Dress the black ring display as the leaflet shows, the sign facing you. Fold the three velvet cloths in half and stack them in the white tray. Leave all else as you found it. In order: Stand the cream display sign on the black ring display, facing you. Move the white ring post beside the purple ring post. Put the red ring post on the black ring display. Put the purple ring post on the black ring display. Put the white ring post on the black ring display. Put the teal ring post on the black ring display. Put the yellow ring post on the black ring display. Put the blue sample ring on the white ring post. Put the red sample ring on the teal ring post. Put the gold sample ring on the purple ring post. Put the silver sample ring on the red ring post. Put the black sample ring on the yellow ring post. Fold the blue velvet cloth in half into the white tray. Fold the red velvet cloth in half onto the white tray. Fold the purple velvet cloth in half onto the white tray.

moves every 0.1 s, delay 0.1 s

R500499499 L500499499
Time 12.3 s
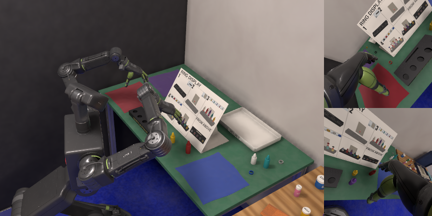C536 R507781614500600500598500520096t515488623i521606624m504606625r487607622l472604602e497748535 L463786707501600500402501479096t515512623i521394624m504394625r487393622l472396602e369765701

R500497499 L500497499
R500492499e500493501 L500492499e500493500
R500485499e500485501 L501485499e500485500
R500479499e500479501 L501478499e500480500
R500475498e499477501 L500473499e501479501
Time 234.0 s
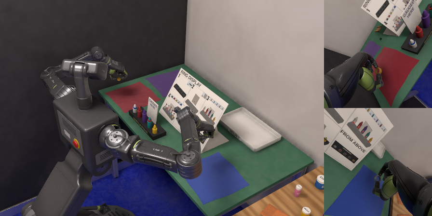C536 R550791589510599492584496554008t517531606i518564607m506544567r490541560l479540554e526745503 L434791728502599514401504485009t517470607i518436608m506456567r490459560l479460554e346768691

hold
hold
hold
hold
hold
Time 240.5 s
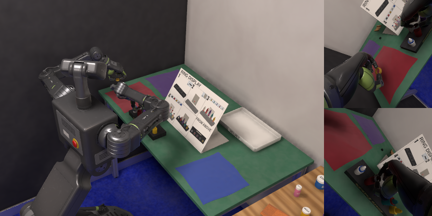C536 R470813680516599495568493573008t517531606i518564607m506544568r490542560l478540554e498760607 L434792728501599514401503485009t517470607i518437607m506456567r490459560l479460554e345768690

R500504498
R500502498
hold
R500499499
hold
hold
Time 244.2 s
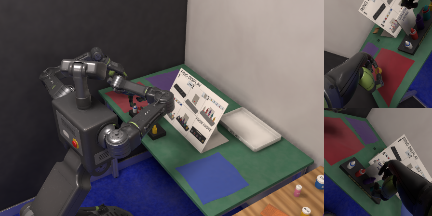C536 R470795666515599496571492570015t517525606i518568608m506544574r490540566l479539559e503745603 L436791724502599514401503488009t517470607i518436608m506456567r490459560l479460554e346769690

R520496466500505501500e522486478 L502499495
R521496466500505501500e518473476 L502499493500501500500
R523496468500504501500e518476474 L506498488501502499500
R526497470500504501500e521487471 L511498480501503499500
R529498472500503501500e522497470 L515499474500503499500
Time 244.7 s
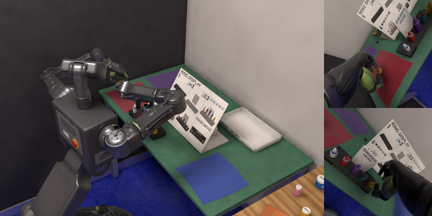C536 R481793649513599496577493563015t517525606i518568608m506544574r490540566l479539559e515736590 L438791720503599515401504491009t517470607i518436608m506456567r490459560l479460554e346769690

R529498473500503501500 L517499470500504499500
R529498473500503501500 L518499469501504499500
R528498472500503501500 L518499470501504499500
R528497472500503501500 L517499470500504499500
R528497473 L517499469500504499500
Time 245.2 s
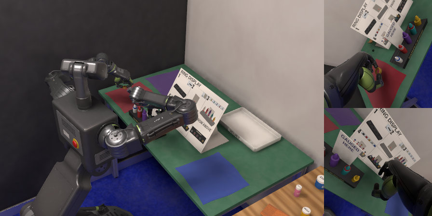C536 R497792634510599496581494559015t517525606i518568608m506544574r490540566l479539559e527735572 L447792705505599515400506498009t517470607i518436608m506456567r490459560l479460554e351774692

R529498473500502500500 L517499469500504499500
R529498474500503501500 L518498470500504499500
R530498475 L518499470500504499500
R531498476501501501500 L518501470501503500500
R532497476 L518501470501503500500
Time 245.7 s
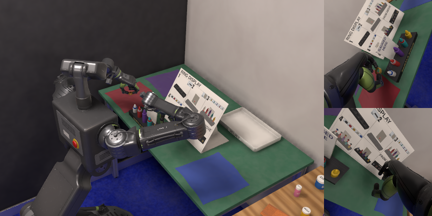C536 R512792621509600495583495556015t517525606i518568608m506544574r490540566l479539559e533737550 L457792690508599515400507505009t517470607i518436608m506456567r490459560l479460554e362780694

R532497477 L519502470501503499500
R532497477500501500500 L519503471501503499500
R532497477 L518503473501502499500
R532497477501501501500 L518504477501502499500
R532498477 L517506483
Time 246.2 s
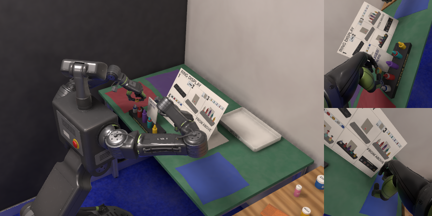C536 R530791608508600496583496555015t517525606i518568608m506544574r490540566l479539559e533740527 L467794675509598517401508509009t517470607i518436608m506456567r490459560l479460554e377786694

R531498477 L516508489
R531497478500501500500 L514508493
R531497478 L511508495
R531497478501501500500 L507509497
R527497480 L504508498
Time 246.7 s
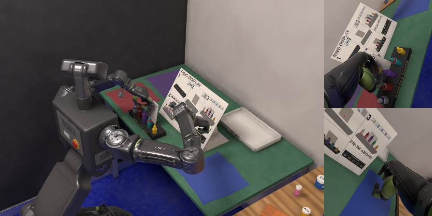C536 R547790596506600497584496554015t517525606i518568608m506544574r490540566l479539559e529745509 L475799670510598517401508510009t517470607i518436608m506456567r490459560l479460554e386790693

R521497485500501500500 L501505499
R513498491 L500503500
R505498496500500500500
hold
hold
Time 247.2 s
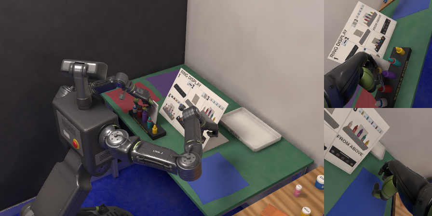C536 R555790590506600497584497553015t517525606i518568608m506544574r490540566l479539559e526747502 L476801670510598517401508510009t517470607i518436608m506456567r490459560l479460554e387792692

hold
hold
R498499501
R497499502
hold
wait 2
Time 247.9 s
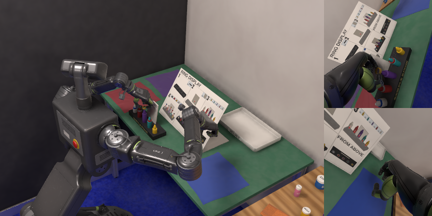C536 R555790591506600497585497553015t517525606i518568608m506544574r490540566l479539559e526746502 L476801670510598517401508510009t517470607i518436608m506456567r490459560l479460554e387792692

L499501500
L499503501
L499505502
L499506502
L500507501
L500507501
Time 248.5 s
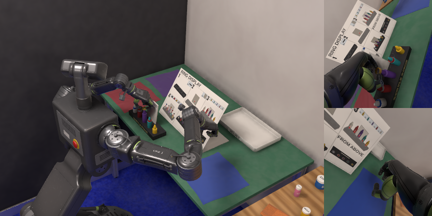C536 R555790591506600497585497553015t517525606i518568608m506544574r490540566l479539559e526746502 L476803671510598517401508510009t517470607i518436608m506456567r490459560l479460554e385793691

L499507500
L498506500
L499505500
L499505500
L499504499
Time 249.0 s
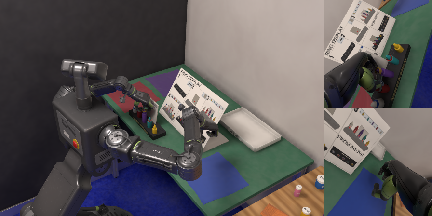C536 R555790591506600497585497553015t517525606i518568608m506544574r490540566l479539559e526746502 L476807671510598517401508510009t517470607i518436608m506456567r490459560l479460554e384794691

L499503499
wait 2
L499499500
hold
Lt500498500
Lt500499500i500501500
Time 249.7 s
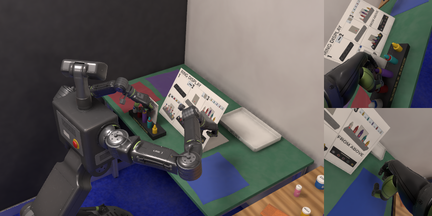C536 R555790591506600497585497553015t517525606i518568608m506544574r490540566l479539559e526746502 L476809671510598517401508510009t517470607i518436608m506456567r490459560l479460554e383795690

Lt500501500i500499500
Lt500503501i500497500
Lt500505500i500495500
hold
Lt500502499m500501503r500500502l500500502
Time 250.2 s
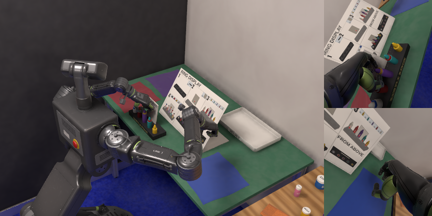C536 R555790591506600497585497553015t517525606i518568608m506544574r490540566l479539559e526746502 L476809671510598517401508510014t517473607i518433608m506456567r490459560l479460554e383795690

Lt500500499m500501505r500502503l500500503
Li500500499m500500505r500502503
Lr500501503
Lm500500502l500500502
hold
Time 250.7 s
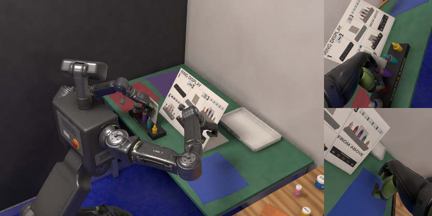C536 R555790591506600497585497553015t517525606i518568608m506544574r490540566l479539559e526746502 L476809671510598517401508510017t517475606i518431607m506456573r490461564l479460557e383795690

Lr500499501l500501501
Lr500499501l500501501
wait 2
L499496500
L499493500
L499490500
L499488500
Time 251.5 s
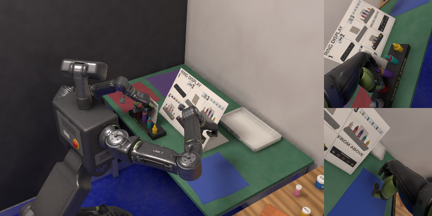C536 R555790591506600497585497553015t517525606i518568608m506544574r490540566l479539559e526746502 L476807671510598517401508510016t517475606i517431607m506457574r490460566l478461559e384794690

L499486500
L498485500
L494485501
L489483502
L484482504
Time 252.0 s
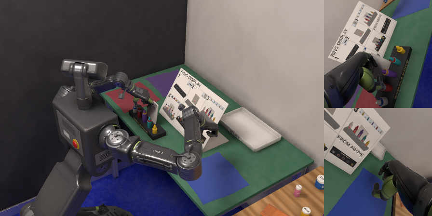C536 R555790591506600497585497553015t517525606i518568608m506544574r490540566l479539559e526746502 L475800671510598517401508510016t517475606i517431607m506457574r490460566l478461559e386791692

L481483506
L480486515499500501500
L481491523497499501500
L481494530497499501500
L481496533497499502500
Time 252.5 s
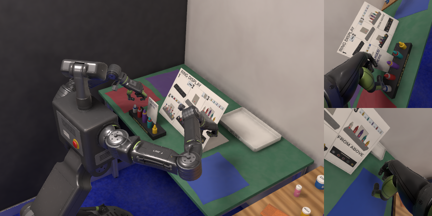C536 R555789591506600497585497553015t517525606i518568608m506544574r490540566l479539559e526746502 L466793679509599514401508509016t517475606i517431607m506457574r490460566l478461559e377786695

L482496534497498502500
L484497534497498501500
L489500534497499501500
L496503535498500502500
L501506536498500502500
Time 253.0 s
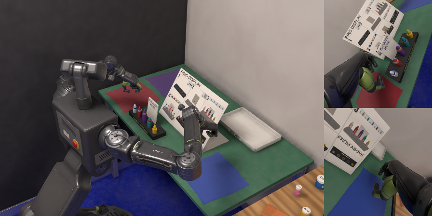C536 R555789591506600497585497553015t517525606i518568608m506544574r490540566l479539559e526746502 L458793697506599509400505507016t517475606i517431607m506457574r490460566l478461559e365780695

L504507535498500501500
L506507535498500501500
L506507536498500501500
L506507536498500501500
L505507534498500501500
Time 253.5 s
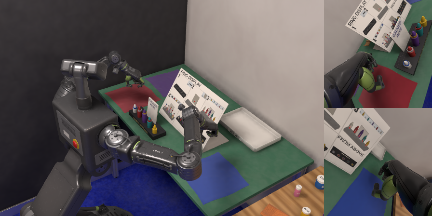C536 R555790591506600497585497553015t517525606i518568608m506544574r490540566l479539559e526746502 L461797717503600504400503507016t517475606i517431607m506457574r490460566l478461559e371781696

L504506527498500501500
L503504519
L501501510
hold
hold
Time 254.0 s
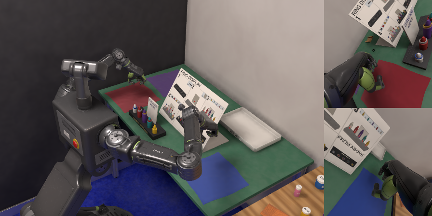C536 R555789591506600497585497553015t517525606i518568608m506544574r490540566l479539559e526746502 L463799728502600501400502507016t517475606i517431607m506457574r490460566l478461559e379780697

hold
B501500500
B508500496
B520499489
L502501501500500501500 B534498482
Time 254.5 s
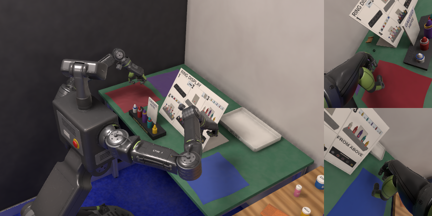C536 R556789591506600497585496553015t517525606i518568608m506544574r490540566l479539559e526746503 L465799728503600502400503508016t517475606i517431607m506457574r490460566l478461559e380781698

B543497478
B547497476
B545497477
B537498481
B524499487
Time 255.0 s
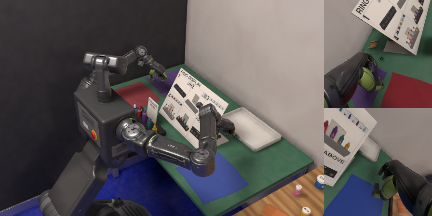C536 R577790594505600496589497546015t517525606i518568608m506544574r490540566l479539559e538746507 L498800738501600501401501516016t517475606i517431607m506457574r490460566l478461559e407780713

B510500494
hold
hold
hold
hold
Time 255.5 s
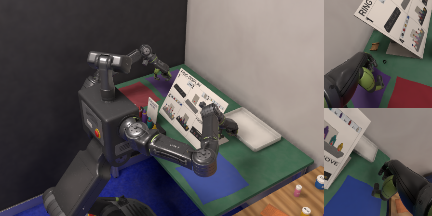C536 R578789592506600497590496544015t517525606i518568608m506544574r490540566l479539559e541747507 L501799738502600502402502518016t517475606i517431607m506457574r490460566l478461559e415780717

hold
hold
hold
hold
hold
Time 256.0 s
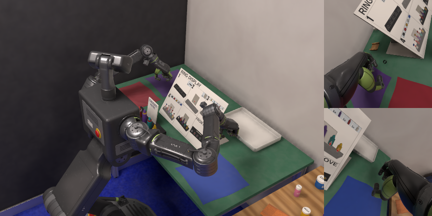C536 R579789593505600497590497544015t517525606i518568608m506544574r490540566l479539559e541747508 L502799739502600502402502518016t517475606i517431607m506457574r490460566l478461559e415780717

L505505499t500503500i499497500
L512511498
L519517497
L524521497500500500500
L526524496499500500500
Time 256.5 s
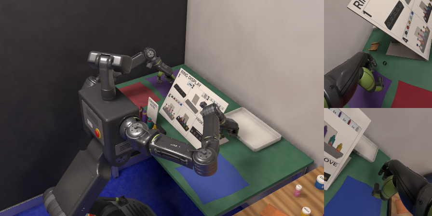C536 R579789593505600497590497544015t517525606i518568608m506544574r490540566l479539559e541746508 L509805738502600501402501518021t517478606i517428607m506457574r490460566l478461559e419782716

L527524496
L526524496
L524523497500500500500
L518522497
L511519498
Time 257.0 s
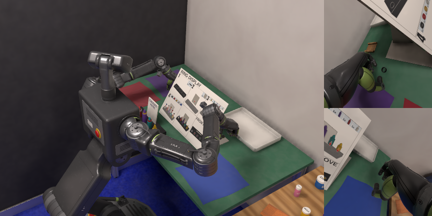C536 R579790593505600497590497544015t517525606i518568608m506544574r490540566l479539559e541746508 L523818736501600499402501518021t517478606i517428607m506457574r490460566l478461559e432786712

L506518499
L504517500
L502514499
L501511499
L500508499
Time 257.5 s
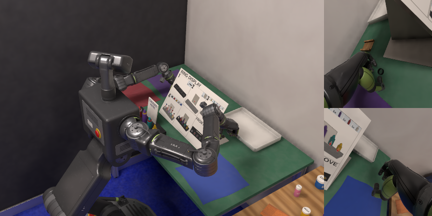C536 R579789593505600497590497544015t517525606i518568608m506544574r490540566l479539559e541747508 L526828736501600500402501517021t517478606i517428607m506457574r490460566l478461559e436789709

L499506500
L499504500
L500502500
hold
L499499499
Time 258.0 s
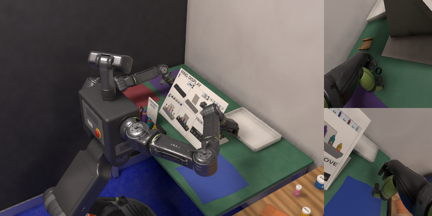C536 R579789593505600497590497544015t517525606i518568608m506544574r490540566l479539559e541747508 L526831736501600500402501517021t517478606i517428607m506457574r490460566l478461559e437790708

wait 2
L499499500
L499500500
L500500501
L500501501
L500501500
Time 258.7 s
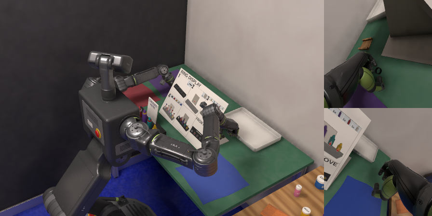C536 R579790593505600497590497544015t517525606i518568608m506544574r490540566l479539559e541747508 L526831736501600500402501517021t517478606i517428607m506457574r490460566l478461559e437790708

hold
L499500500
L499500500
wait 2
Lt500490500i501510500
Lt500498500i500502500
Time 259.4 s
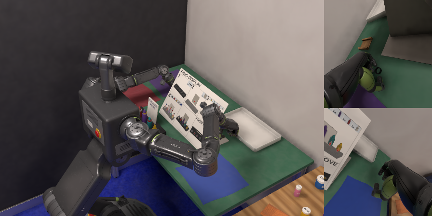C536 R579789593505600497590497544015t517525606i518568608m506544574r490540566l479539559e541746508 L527832736502600500402502517021t517478606i517428607m506457574r490460566l478461559e437791708

Lt500497499i500503499m500500497r500500497l501500497
Lt500498499i500501499
Lm500500497r500500497
Li500502500m500500497r500500497l500500498
Lt500498501i500503501m500500503r500500503l500500503
